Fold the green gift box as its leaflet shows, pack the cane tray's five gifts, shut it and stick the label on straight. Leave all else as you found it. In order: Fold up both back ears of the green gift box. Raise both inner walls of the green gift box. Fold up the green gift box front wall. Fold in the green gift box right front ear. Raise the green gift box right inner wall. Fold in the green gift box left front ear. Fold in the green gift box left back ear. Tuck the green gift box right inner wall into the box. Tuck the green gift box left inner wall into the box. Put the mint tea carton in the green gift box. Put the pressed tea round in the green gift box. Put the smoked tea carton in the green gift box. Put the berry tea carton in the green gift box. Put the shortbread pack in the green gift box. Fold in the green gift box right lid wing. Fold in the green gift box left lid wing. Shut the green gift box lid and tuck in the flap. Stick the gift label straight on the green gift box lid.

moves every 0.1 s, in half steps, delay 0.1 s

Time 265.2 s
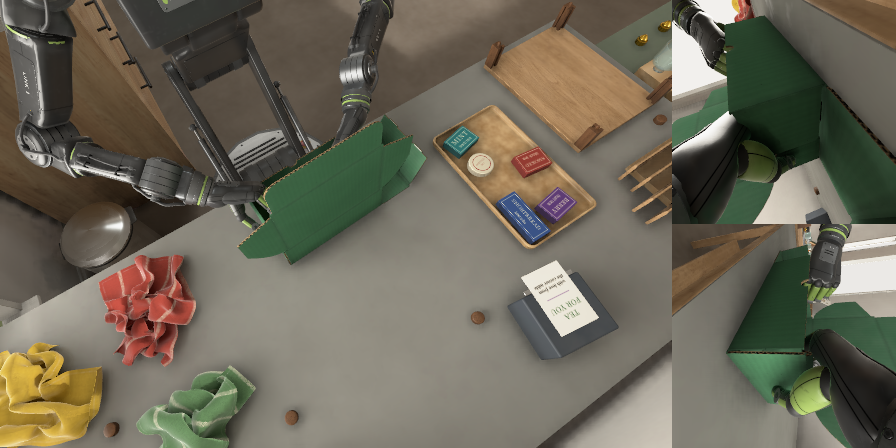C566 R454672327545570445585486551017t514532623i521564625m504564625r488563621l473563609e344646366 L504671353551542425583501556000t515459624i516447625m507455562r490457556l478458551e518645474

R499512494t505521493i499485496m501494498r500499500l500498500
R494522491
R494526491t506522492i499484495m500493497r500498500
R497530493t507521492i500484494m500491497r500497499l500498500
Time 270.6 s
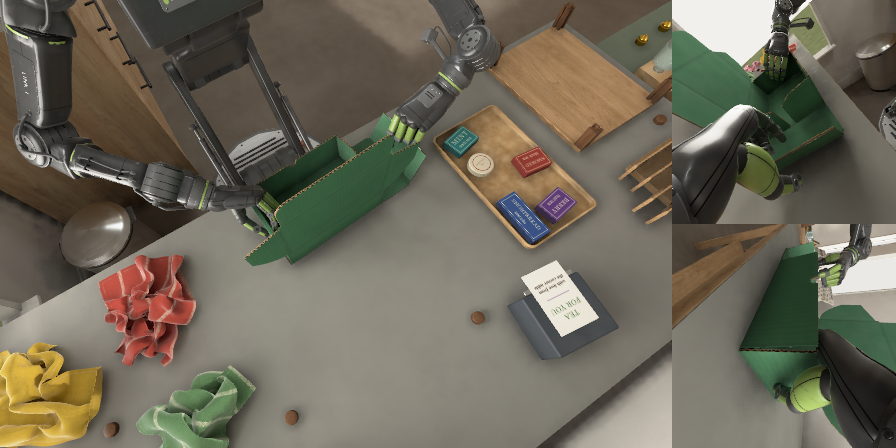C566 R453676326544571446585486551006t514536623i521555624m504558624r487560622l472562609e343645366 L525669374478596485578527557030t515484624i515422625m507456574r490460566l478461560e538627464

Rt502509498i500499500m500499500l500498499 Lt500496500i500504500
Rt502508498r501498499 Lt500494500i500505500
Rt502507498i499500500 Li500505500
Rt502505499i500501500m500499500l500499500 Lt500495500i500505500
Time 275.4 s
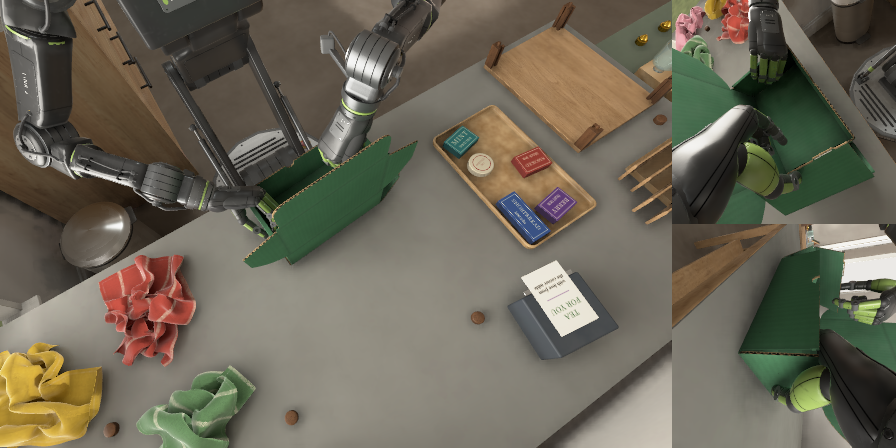C566 R453676326544571445585486551010t514533624i521558625m504559625r487559622l472561609e343646366 L496652354525595518577469556025t515482625i515427625m506456574r490460565l479461559e533619422

hold
Rt501505499i500499500m500499500 L499496502
Rt502508498i500498499 L506466506494500510500t499499500
L512430510483500523500t499500500
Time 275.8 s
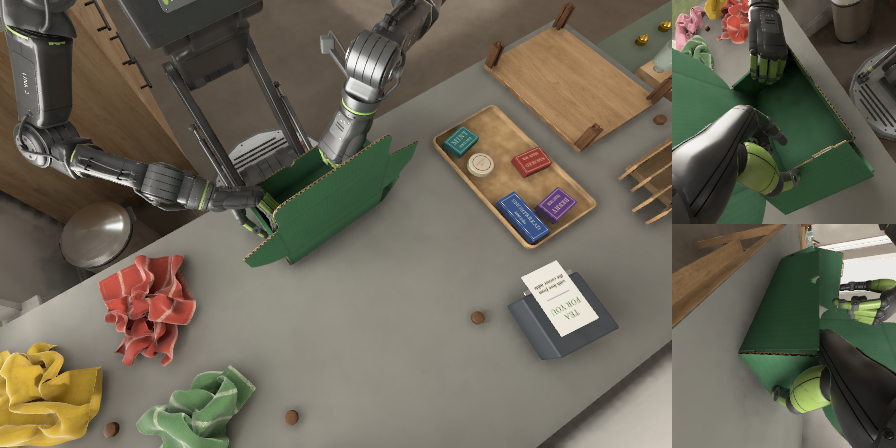C566 R453676326544571445585486551010t514533624i521558625m504559625r487559622l472561609e343646366 L496651355524595518577470556022t515479624i515427625m506456574r490460566l479461559e534619423

L512438510485500519500
Rt501506499 L507472507t500505500i500496500
L524494522501500498500t501506500i500495500
L551498546505500492500
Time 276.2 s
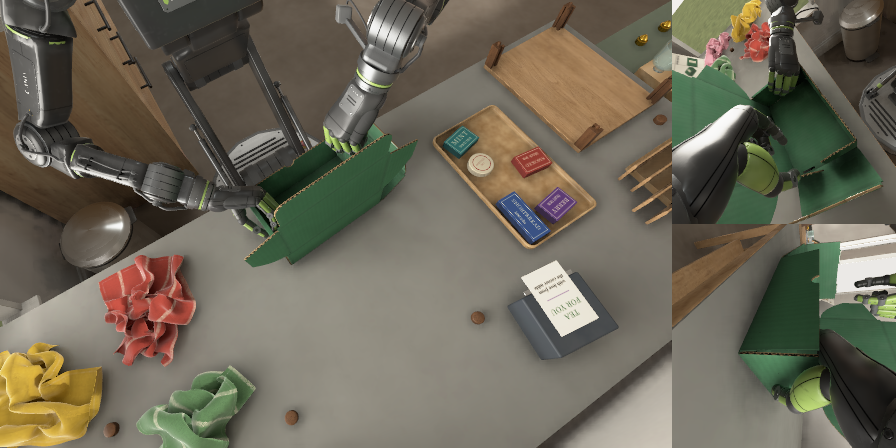C566 R453676326544571445585486551009t514534624i521556624m504558625r487559622l472561609e343646366 L498641356514598510580483558023t515479624i515426625m506456574r490460566l479461559e537618427

Rt501504499i500501501 L566500563508500491500t500502500
Rt501503499i500502501m500501500 L572500566508500491500
Rt501502499 L571500564508500491500
L568498562509500489500
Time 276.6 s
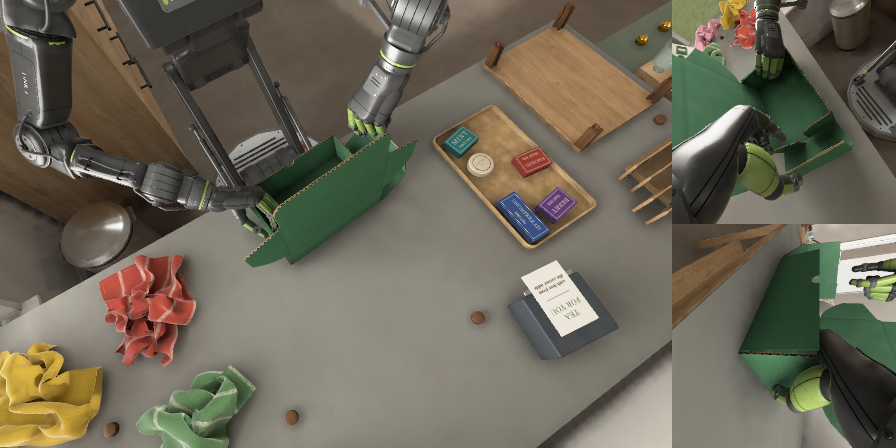C566 R453676326544571445585486551009t514533624i521558625m504558625r487559622l472561609e343646366 L511641367520597515578475557030t515484624i515422625m506456574r490460566l479461559e542615438

Ri500501500 L544498542
Rt502504499i499500500 L517498518502500497500
Rt502507499i500498500m500499500
Rt502509498i500497499
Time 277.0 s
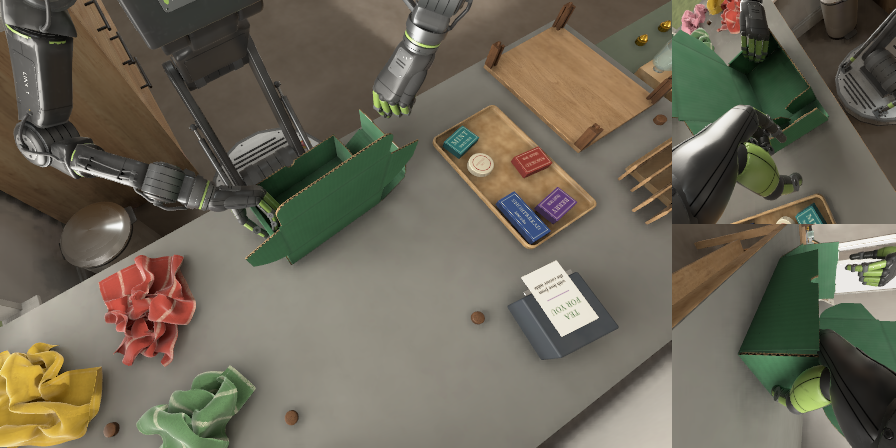C566 R454676326544571445585486551011t514533624i521559625m504559625r487559622l472561609e343646366 L522641376524595518577470556030t515484624i515422625m506456574r490460566l479461559e545612447

Rt502508498
Rt501506499i500500499
Rt501504499i500502501 L498498499
Rt501503499m500501500
Rt501503499i500502501
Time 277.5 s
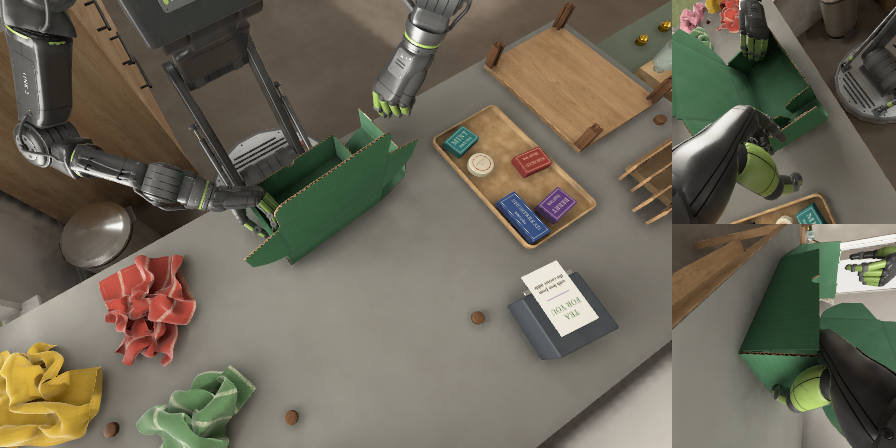C566 R453676326544571445585486551009t514534624i521557624m504558625r487559622l472561609e343646366 L522641376525595518577469556030t515484624i515422625m506456574r490460566l479461559e545612447

Rt501502499
Rt501502500
hold
Rt501503500 Lt500501500
Lt500505501i500493502m500500508r500501503l500500501
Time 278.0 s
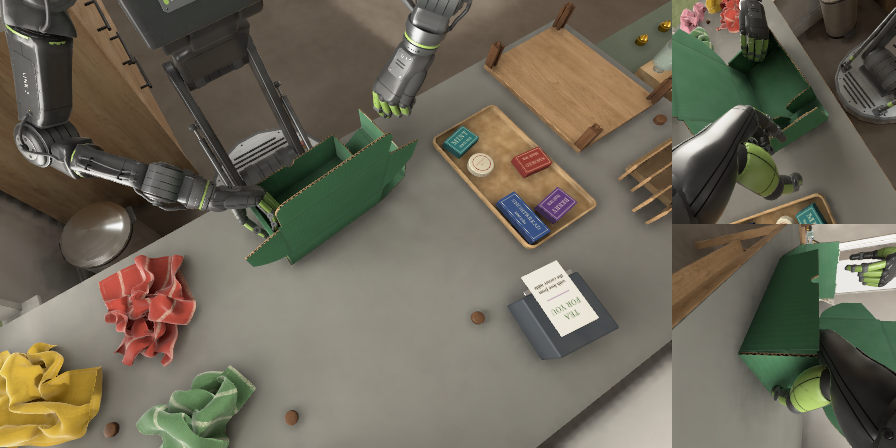C566 R454676326544571445585486551011t514533625i521559625m504559625r487559622l472561609e343646366 L522641376525595518577469556030t515484624i515422625m506456574r490460566l479461559e545612447

Lt500515501i502483502m499491529r500503518l502504509
Lt500523499i505480500m498464546r496480547l500495534
Lt500522498i502481497m498441540r496446552l496465547
Li504488497m499447521r496440536l490437533
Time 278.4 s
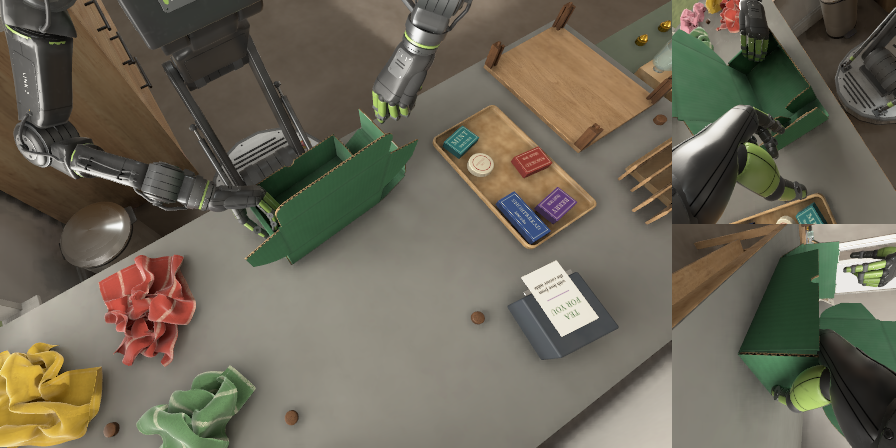C566 R454676326544571445585486551011t514533625i521559625m504559625r487559622l472561609e343646366 L522641376525595518577469556067t515502625i518404626m504437615r489455601l480463583e545612447

Lm500473503r500453509l492445511
L498498499m500490500r501479498l498470496
Lt500501500r501490498l501488495
L502500501497500505500t500491501i500514501m500510500r501507499l501511504
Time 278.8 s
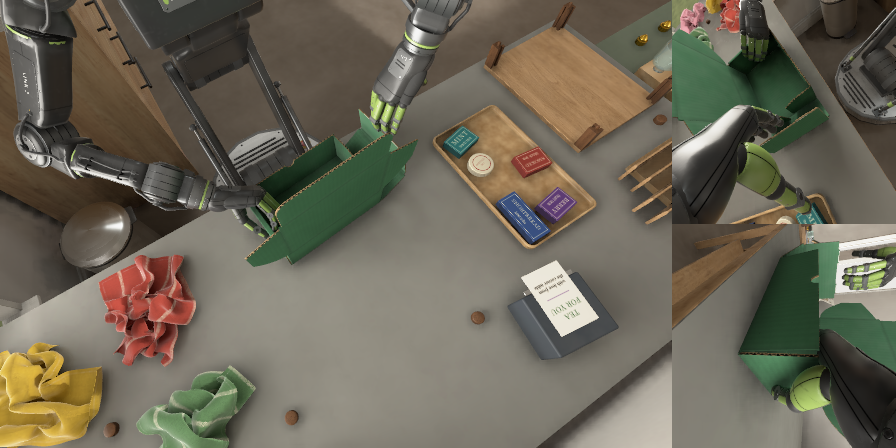C566 R454676326544571445585486551011t514533625i521559625m504559625r487559622l472561609e343646366 L521641376525595518577469556096t515512623i521394624m504395625r487397622l472401605e545612447

L507506507488500516500t500489501i500517501m500511499r500511500l500507503
Rt501502499 L514510511480500525500t500486501m500511499r500511500l500508503
L518512513476500530500i500512500m500512500r500511500l500508501
Ri500501500 L516514512478500531500i500512501m500513501r500512500l500508501
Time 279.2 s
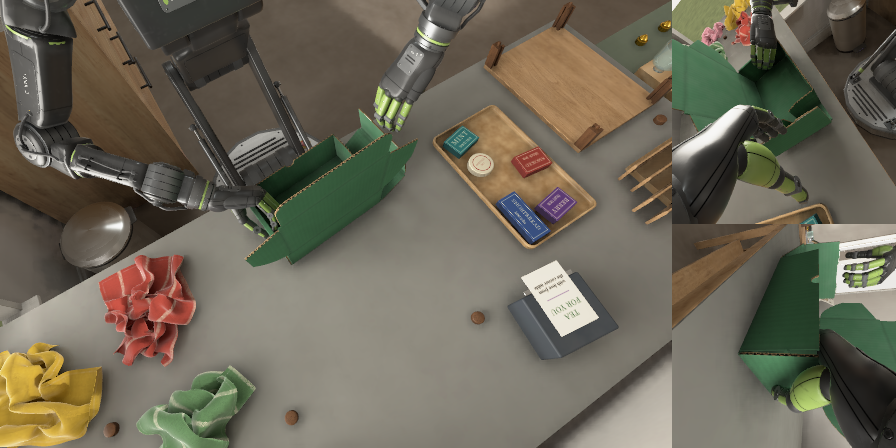C566 R453676326544571445585486551011t514533625i521559625m504559625r487559622l472561609e343646366 L523643377511599508580486558075t515499626i521411625m504406625r487407622l472409608e545613453

L512518510479500529500t500496498i500506500m500512500r500511500l500507501
Rt501504499i500499500 L511522509477500528500t500491500i500504500m500505500r500505500l500504500
Rt502506499m500499500 L509530508476500530500t500489500i500502500m500504500r500505500
Rt502507498i500498499 L507536507478500531500t501493500i500506500r500503500
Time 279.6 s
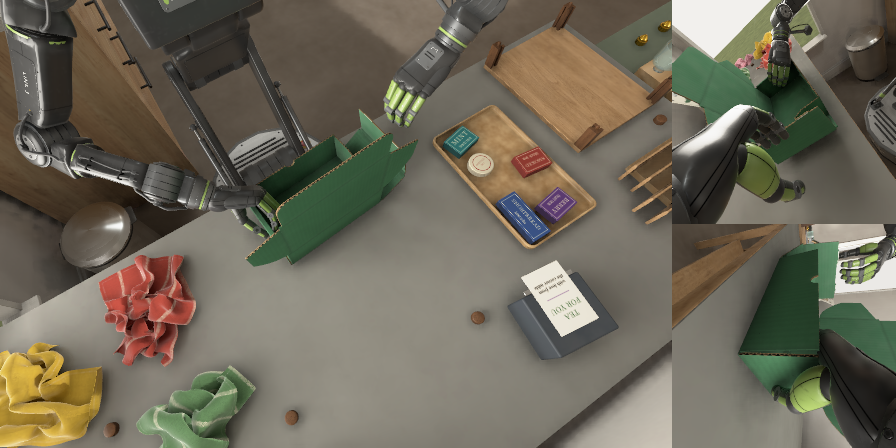C566 R454676326544571445585486551011t514533624i521558625m504559625r487559622l472561609e343646366 L526649378485598490579518558054t515489625i521421625m504420625r487419622l472419609e543618467

L504538505479500529500t500499500i500501500
Rt501505499 L499548502477500528500t500499500i500498500m500499500r500499500l500498500
L492572497478500527500i500496500
Rt501506499 L480578487483500523500t500500499i500497500m500498500r500498500e468550487
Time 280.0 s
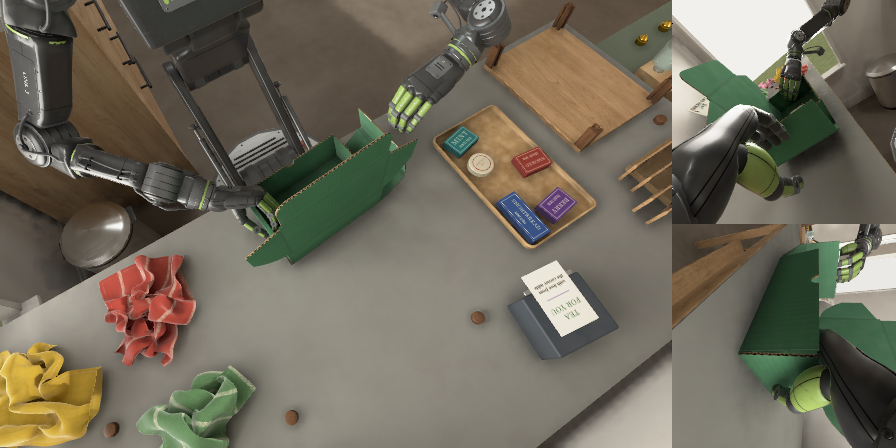C566 R453676326544571445585486551009t514533624i521557624m504558625r487559622l472561609e343646366 L525657378467591476573541554050t515487625i521422626m504421625r487420622l472418609e539623471

Rt501505499 L464546475491500514500t500501500e480534480
L451508465495500508500
Rt501504499i500501501 L445488460489500514500
Rt501503499m500501500 L443486459483500520500i500498500m500499500r500499500l500499500
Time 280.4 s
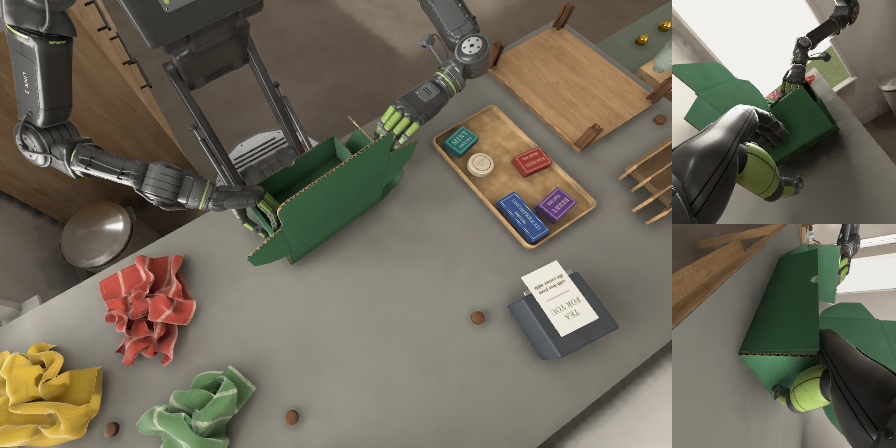C566 R454676326544571445585487551009t514533624i521557624m504558625r487559622l472561609e343645366 L517665372456584469568554550052t515487624i521420625m504419625r487419622l472417609e534632467

L443490459484500521500
Rt501502499i500501500 L445490460490500515500
L448490462498500503500
Rt501503500 L451490465503500495500
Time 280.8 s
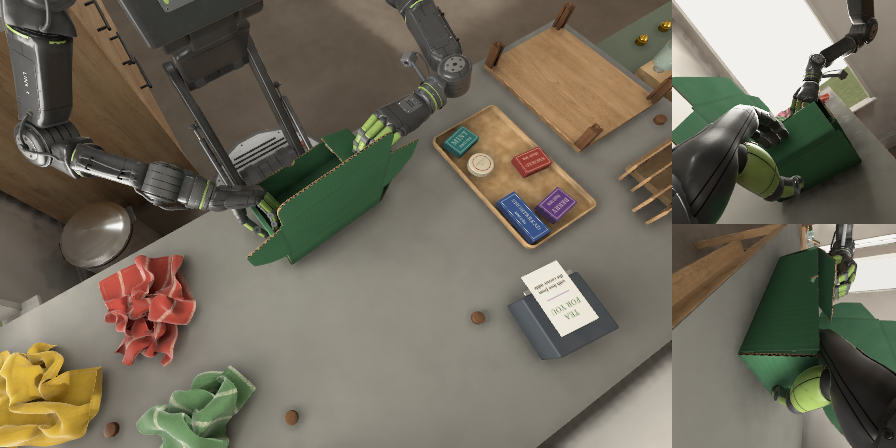C566 R454676326544571445585486551011t514533624i521558625m504559625r487559622l472561609e343646366 L505662364446575461560567545054t515487624i521418625m504419625r487418622l472416609e528639462

Rt502506499i500499500m500499500 L460490470505500492500i500501500e506494480
Rt502510498i500497499m500498499 L469496478509500486500i500501500m500499500
Rt502508498 L481506485514500478500i500501500
Rt501506499i500499500m501500500 L486512491519500474500t500496500i500502500m500501500r500506500l501506500
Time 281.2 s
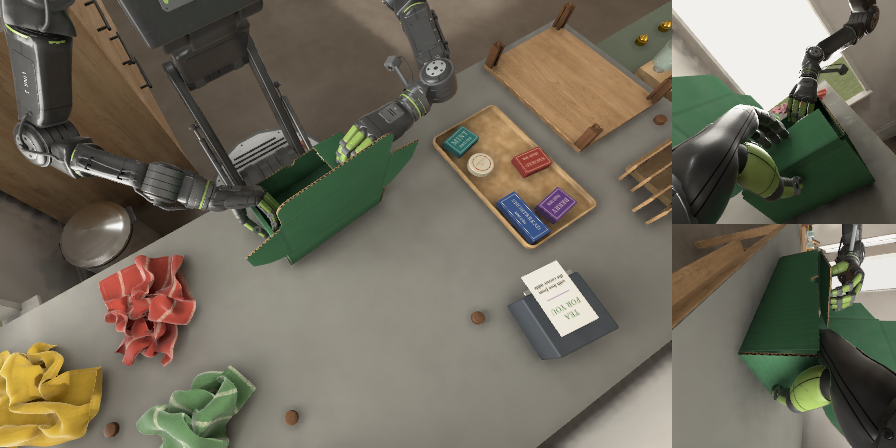C566 R453676326544571445585487551008t514534624i521557624m504558624r487559622l472561609e343645366 L497662358455583468567556549055t515488624i521419625m504418625r487418622l472416609e530637457

Rt501504499i500501501m500501501 L493512496517500477500t501492500i500504500m500503500
Rt501503499 L495510497515500481500
Ri500501500 L497508498513500482500t500493499i500504499m500504499r500503500l500502500
Rt501503499i500501500 L497510498513500482500t500494499i500504499m500504499r500503500l500503500
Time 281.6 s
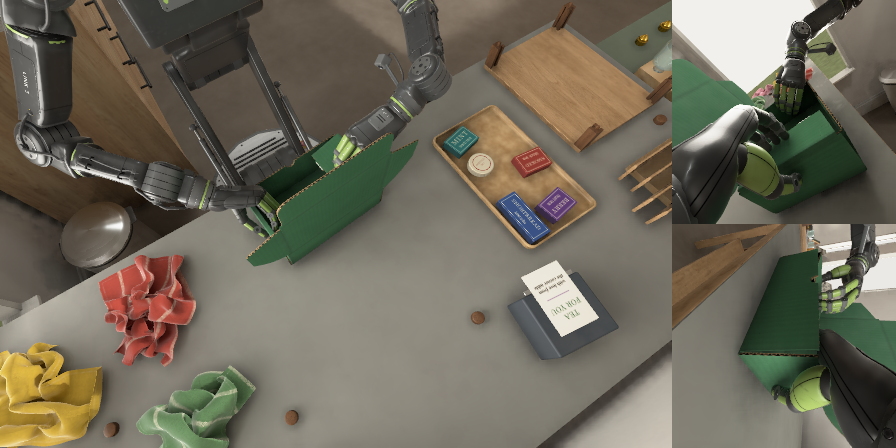C566 R454676326544571445585487551010t514533624i521558625m504559625r487559622l472561609e343645366 L497665358469592478575538554047t515483624i521422625m504420625r487424622l473422609e533634453

L497510498513500482500i500505500m500505500
Rt501502500 L498508499511500483500t500496500r500502500l500503500
Ri500501500 L498508499511500483500t500496500i500504500m500503500r500502500l500502500
L500508500511500486500t500495500i500504500m500503500r500503500l500503500
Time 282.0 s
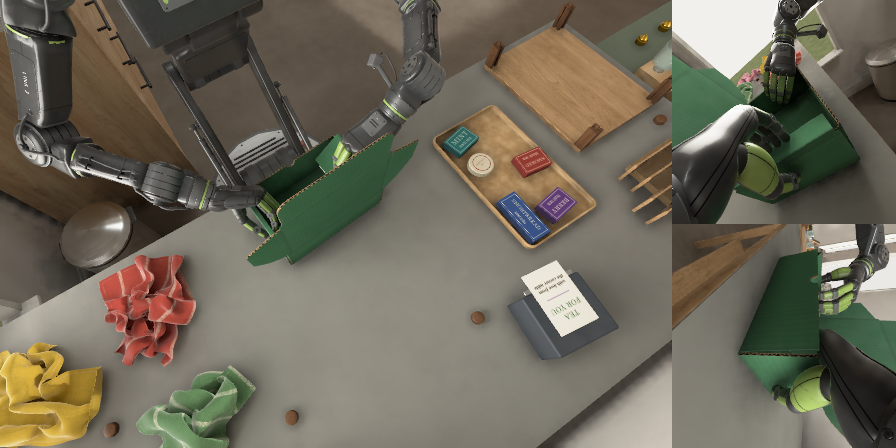C566 R454676326544571445585486551011t514533625i521558625m504559625r487559622l472561609e343645366 L497667358479597485578525557040t515480624i521425625m504424625r487427622l473425609e534632451

Lt500495500i500504500m500503500r500503500l500503500
Lr500503500l500503500
Lt500495499i500504499m500503500r500503500l500503500
Lt500494499i500504499m500503500r500503500l500503500
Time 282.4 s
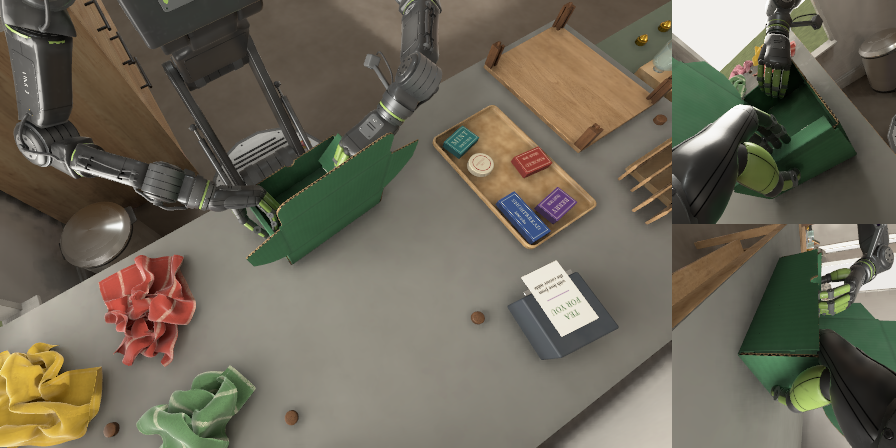C566 R454676326544571445585486551011t514533625i521559625m504559625r487559622l472561609e343645366 L498668358484598489579519558035t515478624i521428625m504427625r487430622l473429609e535631449

Lt500492498i500505499r500503500
Lt500491498m500503499r500502499
Lt500493499r500502499
Lt500496500i500501500m500501500
